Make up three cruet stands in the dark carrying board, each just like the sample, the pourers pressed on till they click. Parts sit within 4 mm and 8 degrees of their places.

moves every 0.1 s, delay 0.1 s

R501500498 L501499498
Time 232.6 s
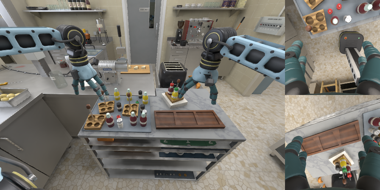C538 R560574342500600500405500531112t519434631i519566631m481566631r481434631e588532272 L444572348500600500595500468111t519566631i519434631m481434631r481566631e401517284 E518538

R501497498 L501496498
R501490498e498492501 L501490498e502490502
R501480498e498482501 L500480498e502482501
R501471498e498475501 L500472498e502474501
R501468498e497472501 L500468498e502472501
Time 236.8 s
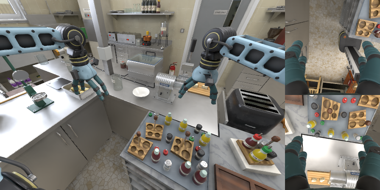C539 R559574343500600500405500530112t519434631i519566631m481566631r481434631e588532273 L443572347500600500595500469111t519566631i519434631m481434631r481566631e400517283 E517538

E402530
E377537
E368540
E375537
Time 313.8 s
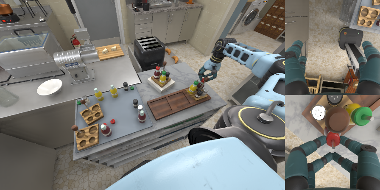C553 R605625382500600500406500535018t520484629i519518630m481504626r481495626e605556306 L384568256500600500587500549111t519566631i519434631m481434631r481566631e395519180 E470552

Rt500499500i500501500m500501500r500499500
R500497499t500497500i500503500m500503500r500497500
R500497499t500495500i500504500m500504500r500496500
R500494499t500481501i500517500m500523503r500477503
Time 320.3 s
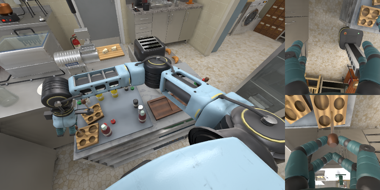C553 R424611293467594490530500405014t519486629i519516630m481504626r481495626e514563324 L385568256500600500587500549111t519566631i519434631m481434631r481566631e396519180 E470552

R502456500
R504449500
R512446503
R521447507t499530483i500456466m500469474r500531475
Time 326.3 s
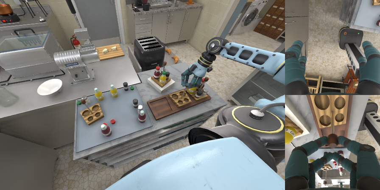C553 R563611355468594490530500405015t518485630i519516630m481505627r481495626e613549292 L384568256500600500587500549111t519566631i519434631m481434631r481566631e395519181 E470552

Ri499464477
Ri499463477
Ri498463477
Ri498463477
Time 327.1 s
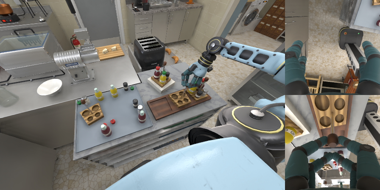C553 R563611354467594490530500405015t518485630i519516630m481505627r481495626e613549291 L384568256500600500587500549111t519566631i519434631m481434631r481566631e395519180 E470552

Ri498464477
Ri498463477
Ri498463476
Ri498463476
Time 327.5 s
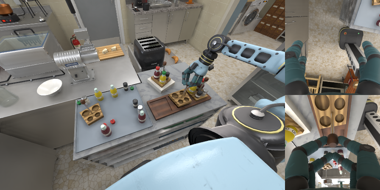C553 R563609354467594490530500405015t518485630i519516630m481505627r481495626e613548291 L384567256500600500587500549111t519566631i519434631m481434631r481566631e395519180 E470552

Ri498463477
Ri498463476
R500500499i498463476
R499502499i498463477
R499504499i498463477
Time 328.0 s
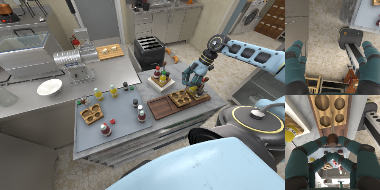C553 R563609354467594490530500405015t518485630i519516630m481505627r481495626e613548291 L384567256500600500587500549111t519566631i519434631m481434631r481566631e395519180 E470552

R499505499i498463476
R500506498t501522490i498463477
R500506498i498463477
R500506498i498463477
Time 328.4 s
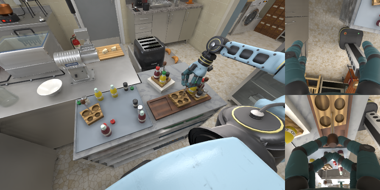C553 R563611354467594490530500405015t519485630i519516630m481505627r481495626e613548291 L384568256500600500587500549111t519566631i519434631m481434631r481566631e395519180 E470552

R500504499i498464477m500477485r500522485
Ri498465477m500478485r500522486
Rt499522490i498465478
Rt499521490i498465478m500478486r500521486
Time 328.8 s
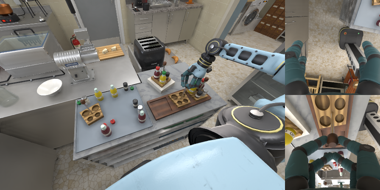C553 R563612354467594490530500405015t519485630i519516630m481505627r481495626e613549292 L384568256500600500587500549111t519566631i519434631m481434631r481566631e395519180 E470552

Ri498465478
Ri498465478
R500500498t500517493i498471484m500482489r500517490
Rt500507498i499488496m500493497r500507497
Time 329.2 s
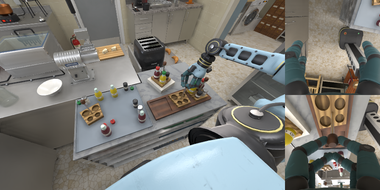C553 R563612354467594490530500405015t518485630i519516630m481505627r481495626e613549292 L384568256500600500587500549111t519566631i519434631m481434631r481566631e395519180 E470552

R500499498t500499500i500501500m500501500r500499500
R500498499t500497500i500503500m500503500r500497500
R500496499t500496500i500505500m500504500r500496500
R500489499t500484500i500516500m500520503r500481503
R497481500500501500500t500473500i500528500m500533504r500467504
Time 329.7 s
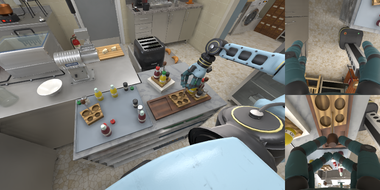C553 R563612354468594490530500405022t518481630i519519630m481508627r481492627e613548292 L384568256500600500587500549111t519566631i519434631m481434631r481566631e395519180 E470552

R484476503500505500500t500478500i500522500m500531503r500469503
R468477507500510499500t500487500m500522501r500478501
R448486511500519498500r500489500
R434498515500528496500
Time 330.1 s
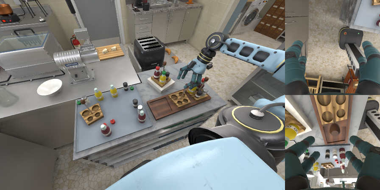C553 R558606356467594491525500403069t518457631i519542631m481539631r481462631e612549293 L384567256500600500587500549111t519566631i519434631m481434631r481566631e395519180 E470552

R426508517500534496500r500497500
R423514517501537496500
R422516517501538496500m500501500
R422516517500538496500
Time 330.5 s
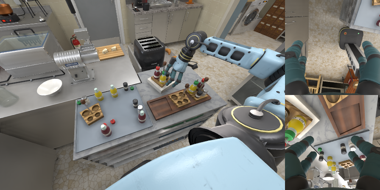C553 R537607361471596501492499400072t518456631i519544631m481543631r481457631e606554306 L384568256500600500587500549111t519566631i519434631m481434631r481566631e395519180 E470552

R421517518500538496500e441525551
R421517518499538497500
R421518518499538497500
R422519518499538497500
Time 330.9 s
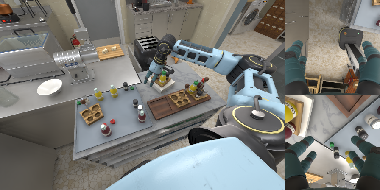C553 R508613369480597512447499415072t518456631i519544631m481544631r481456631e583564326 L385568256500600500587500549111t519566631i519434631m481434631r481566631e395519180 E470552

R424523517498538497500
R427527516498537497500
R438533514498531498500
R451537511499522498500
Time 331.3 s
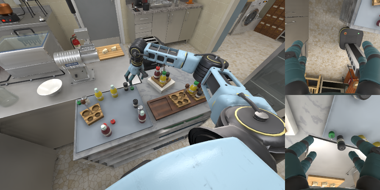C553 R487620374488598515420499440072t518456631i519544631m481544631r481456631e562568332 L385568256500600500587500549111t519566631i519434631m481434631r481566631e395519180 E470552

R470535507500513499500
R485529503
R496519501
hold
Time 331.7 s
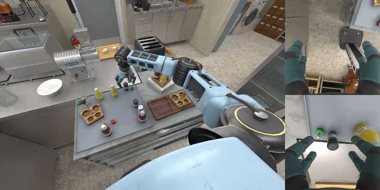C553 R474632377493599515409500458072t518456631i519544631m481544631r481456631e545573332 L385568255500600500587500549111t519566631i519434631m481434631r481566631e396519180 E470552

hold
hold
R501500500
hold
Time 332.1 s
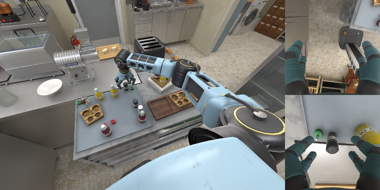C553 R473633378493599515409500458072t518456631i519544631m481544631r481456631e544573332 L385568256500600500587500549111t519566631i519434631m481434631r481566631e395519180 E470552

hold
R502508500t500511500i500488500m500489500r500511500
R502515500t500512500i500487500m500488500r500512500
R502519500t500512500i500487500m500488500r500512500
R501515499t500512500i500488500m500488500r500512500
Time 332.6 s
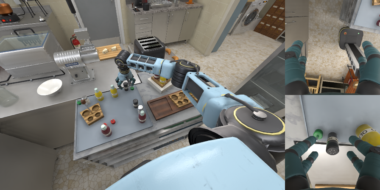C553 R473635378493599515409500458057t518464631i519537631m481537631r481463631e544574332 L385568256500600500587500549111t519566631i519434631m481434631r481566631e395519180 E470552

R501509499t500512500i500488500m500488500r500512500
Rt500512500i500488500m500488500r500512500
Rt500501500i500498500m500498500r500503500
Rt500504498i500493498m500493498r500507498
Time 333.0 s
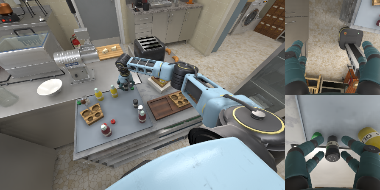C553 R473639378493599515409500458030t518478631i519524631m481524631r481476631e543576331 L385568256500600500587500549111t519566631i519434631m481434631r481566631e395519180 E470552

Rt500507498i500490497m500489497r500511497
R502498499t500509497i500487496m500486496r500514496
R503489499m500487496
R507478497t500503499r500512496
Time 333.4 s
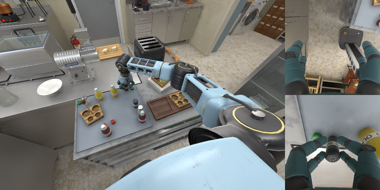C553 R473640378493599515409500458014t518484629i519514629m481522631r481479631e543576331 L385568256500600500587500549111t519566631i519434631m481434631r481566631e395519180 E470552

R519463493t500501500i500499500
R533452487
R550449482
R563453477
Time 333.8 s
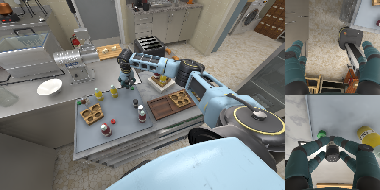C553 R480628375493598516409500458007t518487628i519510627m481521631r481479631e556571333 L385568255500600500587500549111t519566631i519434631m481434631r481566631e396519179 E470552

R572461474
R576468472
R578474471
R579477470
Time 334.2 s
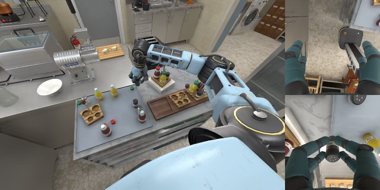C553 R502615367492598517409500458007t518487628i519510628m481521631r481479631e579566327 L385568256500600500587500549111t519566631i519434631m481434631r481566631e395519180 E470552

R579478470
R579479469
R580479469
R579480469
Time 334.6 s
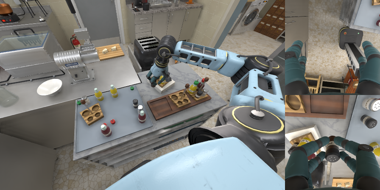C553 R524609359492598517409500458007t518487628i519510628m481521631r481479631e596560316 L385568256500600500587500549111t519566631i519434631m481434631r481566631e395519180 E470552

R579481469e547468425
R578484470
R571495473
R561509476
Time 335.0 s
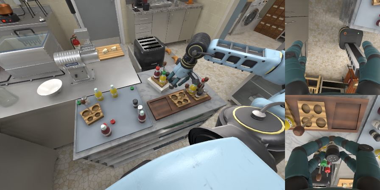C553 R549603350493598516409500458007t518487628i519510628m481521631r481479631e613549293 L384568256500600500587500549111t519566631i519434631m481434631r481566631e395519180 E470552

R541532484
R523552491
R509563496
R503563498e499504513
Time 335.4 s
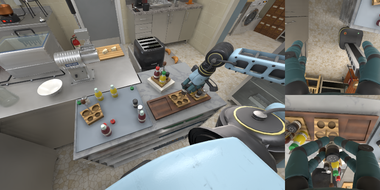C553 R564611344492598516409500458007t518487628i519510628m481521631r481479631e616544278 L384568256500600500587500549111t519566631i519434631m481434631r481566631e395519181 E470552

R501550498
R500535498
R500519498
hold
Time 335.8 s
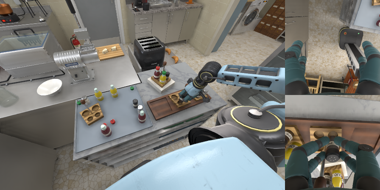C553 R565629343493599515409500458007t518487628i519510628m481521631r481479631e616545281 L384568256500600500587500549111t519566631i519434631m481434631r481566631e395519180 E470552

hold
R500500499
hold
hold
R500500499
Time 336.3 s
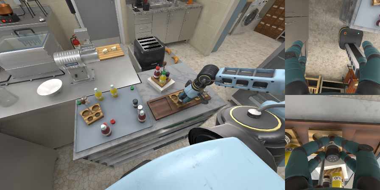C553 R565631343493599515409500458007t518487628i519510628m481521631r481479631e616545283 L384568256500600500587500549111t519566631i519434631m481434631r481566631e395519180 E470552

R499502499
R499504498
R500505498
R500506499
R500506499
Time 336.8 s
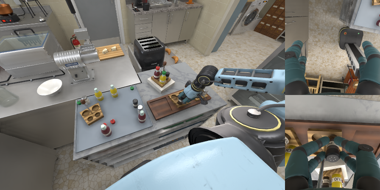C553 R565632343493599515409500458007t518487628i519510628m481521631r481479631e615546283 L384568256500600500587500549111t519566631i519434631m481434631r481566631e395519180 E470552

R500507499
R501507499
R501507499
R501507499
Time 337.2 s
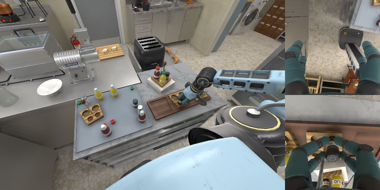C553 R565635343493599515409500458007t518487628i519510628m481521631r481479631e615546284 L384568256500600500587500549111t519566631i519434631m481434631r481566631e395519180 E470552

R500506499
R500504499
hold
hold
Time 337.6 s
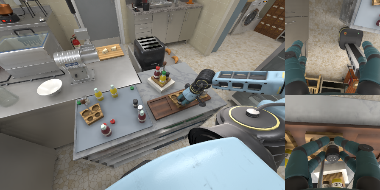C553 R565637343493599515409500458007t518487628i519510628m481521631r481479631e615547285 L384568256500600500587500549111t519566631i519434631m481434631r481566631e395519180 E470552

R500500498
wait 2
R500499499t500498501i500502501m500490497r500509497
Rt500488503i500513503m500501500r500498500
R500497499t500477503i500525504m500514501r500486501
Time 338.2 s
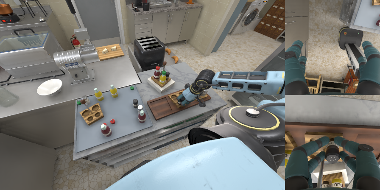C553 R565637343493599515409500458013t518484629i519513628m481522631r481478631e615546285 L384568256500600500587500549111t519566631i519434631m481434631r481566631e395519180 E470552

R501495499t500476502i500527503m500518501r500482501
R501486499i500520501m500518500r500483500
R501475499m500510500r500490500
R500455499m500504499
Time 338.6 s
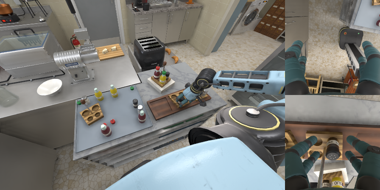C553 R565635343493599515409500458059t518462632i519537631m481538632r481462631e615546285 L384568256500600500587500549111t519566631i519434631m481434631r481566631e395519180 E470552

R500438499r500499500e505494476
R500427499e504496477
R498427499e504500482
R487441501499498500500
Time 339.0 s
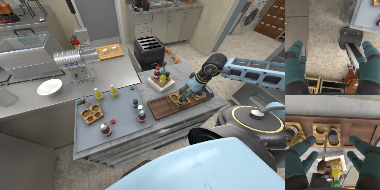C553 R565615343493598516409500458063t518460631i519540631m481540631r481460631e616544278 L384568256500600500587500549111t519566631i519434631m481434631r481566631e395519181 E470552

R472460504499496500500
R450483505497493499500
R433501503496490498500
R422513493495488497500
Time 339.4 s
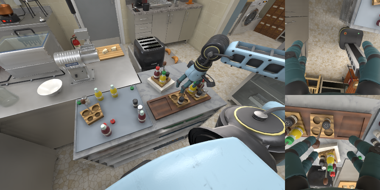C553 R555603345493599514411500454063t518460631i519540631m481540631r481460631e615546283 L384567256500600500587500549111t519566631i519434631m481434631r481566631e395519181 E470552

R419519482495487497500
R421520471495486497500
R423520464495486498500
R425520460496486497500e442532557
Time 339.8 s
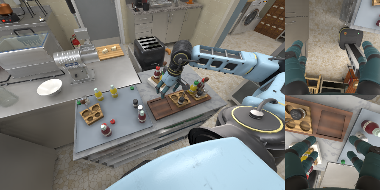C553 R529609339496600507419501441063t518460631i519540631m481540631r481460631e605554306 L384568256500600500587500549111t519566631i519434631m481434631r481566631e395519180 E470552

R427520460496486497500
R433522465496488497500
R442525471497490498500
R459525480498493499500
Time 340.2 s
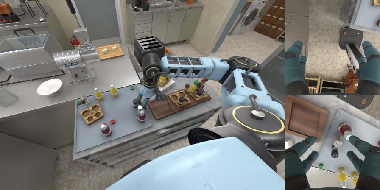C553 R504617326500600501429501429063t518460631i519540631m481540631r481460631e580567327 L385568256500600500587500549111t519566631i519434631m481434631r481566631e395519180 E470552

R476523488
R490515495
hold
hold
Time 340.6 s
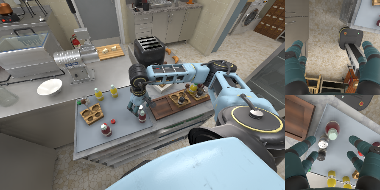C553 R497623324500600501432501427063t518460631i519540631m481540631r481460631e574571329 L385568256500600500587500549111t519566631i519434631m481434631r481566631e395519180 E470552

hold
hold
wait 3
R502500499
hold
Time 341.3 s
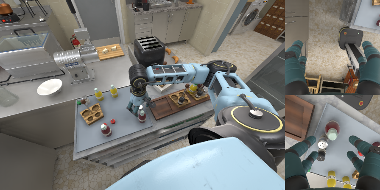C553 R497623324500600501432500427063t518460631i519540631m481540631r481460631e574571329 L385568256500600500587500549111t519566631i519434631m481434631r481566631e395519180 E470552

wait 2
R501511500t500511500i500488500m500488500r500511500
R501521500499499500500
R501525500t500511500i500488500m500488500r500512500
R501520500t500513500i500488500m500488500r500512500
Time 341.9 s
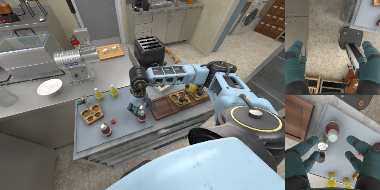C553 R498627324500600500432500426045t518469632i519531631m481531631r481468631e574573328 L385568256500600500587500549111t519566631i519434631m481434631r481566631e395519180 E470552

R501512500t500513500i500488500m500488500r500513500
Rt500512500i500488500m500488500r500513500
Ri500494500m500495500r500506500
Rt500502499i500500499m500495500r500506499
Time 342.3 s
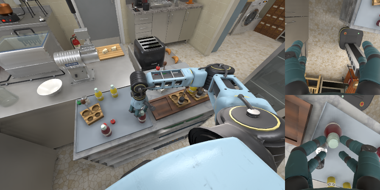C553 R498631324500600500433500426021t518483632i519520632m481518631r481482632e574574328 L385568256500600500587500549111t519566631i519434631m481434631r481566631e395519180 E470552

Rt500506497i500492497m500494498r500507497
R501498499t500514494i500480492m500483493r500518492
R502490500t500520491i500469485m500475486r500526486
R506479503501501500500t500521490i500467483m500476486r500524486
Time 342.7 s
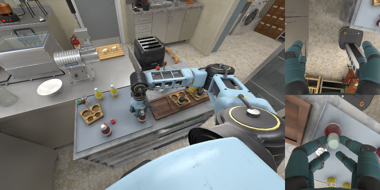C553 R498631324500600500433500426019t518484631i519519631m481512629r481489629e574574328 L385568256500600500587500549111t519566631i519434631m481434631r481566631e395519180 E470552

R519467512500503500500i500467483m500482490r500518490
R534460524500506500500
R547464539500510500500
R554474551500514500500
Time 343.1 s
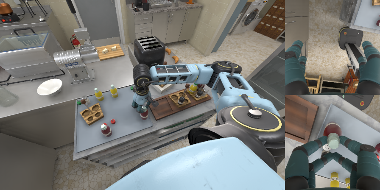C553 R502623327500600500431500428017t518485630i519518631m481506627r481496626e579570327 L385568256500600500587500549111t519566631i519434631m481434631r481566631e396519180 E470552

R555485561500517499500
R554493565500518499500t500520491i500468484m500483490r500516490
R554499566500519499500
R555502565501519500500t500519492i500469485m500484491r500515491
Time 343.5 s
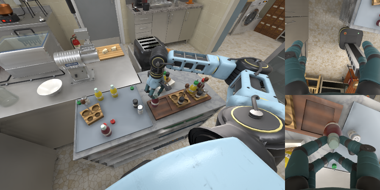C553 R521616348500600499418499443017t518485630i519518631m481506627r481496627e593562319 L384567256500600500587500549111t519566631i519434631m481434631r481566631e395519180 E470552

R561504559501519500500
R567504552501519499500
R575505538501519499500i500470485m500485492r500514492
R579505525501518499500t500518492i500471486m500486492
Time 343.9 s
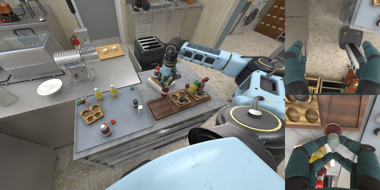C553 R541617367499600499408499461017t518485631i519518631m481506627r481495627e598560314 L385567256500600500587500549111t519566631i519434631m481434631r481566631e395519180 E470552

R576504510501517499500
R568504498501515499500t500517493i500472487m500486493r500513493
R549507494501510499500
R530510493500506499500
